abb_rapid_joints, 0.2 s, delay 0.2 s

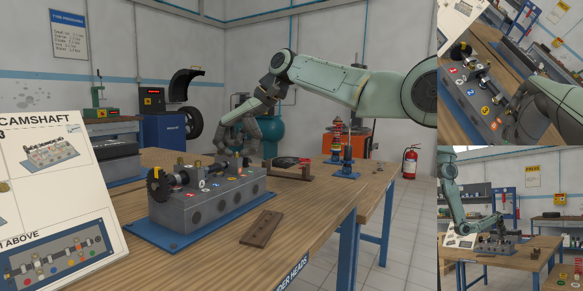R joints 3 8 100 21 -77 -36, 599 61 982, 0 -1 -100, 83 56 0, 8, tips 20 37 129, 24 76 131, 8 52 85, -13 49 75. Torso joints 827. Camera 11 483 1138, 84 -52 -17, -53 -85 -1
MoveAbsJ [2.9,7.6,100.2,21.3,-77.4,-36.2], vmax, fine, tool0;
g_MoveTo 8.1;
Set_thumb [20.1,36.8,128.9];
Set_index [23.9,76.1,131.2];
Set_middle [8.3,52.0,84.5];
Set_ring [-13.3,48.7,75.3];
Set_torso [827.2];

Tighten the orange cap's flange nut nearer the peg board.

MoveAbsJ [6.0,12.8,93.4,31.8,-86.0,-57.6], vmax, fine, tool0;
g_MoveTo 8.5;
Set_thumb [21.7,36.8,128.9];
Set_index [23.8,76.4,131.1];
Set_middle [8.3,52.6,88.9];
Set_ring [-13.3,48.3,78.6];
